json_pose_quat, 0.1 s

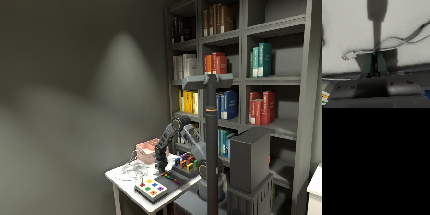R 516 -18 12, 0 0 -100, -1 -100 0, 11. Base. Camera -495 832 762, 74 -65 -18, -67 -74 -6
{"arm": {"position": [0.516, -0.018, 0.012], "rotation": [0.000, -1.000, 0.005, 0.000], "gripper": 0.011}, "base": [0.000, 0.000, 0.000]}

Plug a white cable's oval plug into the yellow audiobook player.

{"arm": {"position": [0.510, -0.018, 0.019], "rotation": [0.000, -0.997, 0.005, -0.081], "gripper": 0.010}, "base": [0.000, 0.000, 0.001]}
